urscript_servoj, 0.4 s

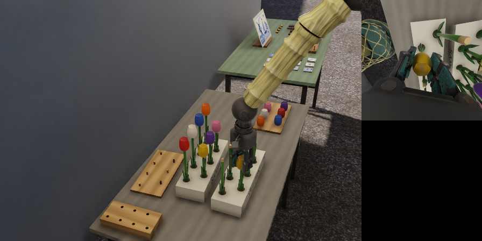R joints 146 -14 13 111 8 -33 128, 666 -20 187, 0 1 -100, 90 -44 0, 37. Torso joints 617. Base. Camera 460 1028 1043, 33 -78 -53, -93 -36 -5
servoj([2.5467, -0.2436, 0.2240, 1.9352, 0.1405, -0.5743, 2.2303])
rq_move(171)
set_torso([0.617])
set_base([0.000, 0.000, 0.0000])

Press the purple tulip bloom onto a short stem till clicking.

servoj([2.5464, -0.2457, 0.2246, 1.9362, 0.1414, -0.5715, 2.2312])
rq_move(128)
set_base([0.000, 0.000, -0.0001])
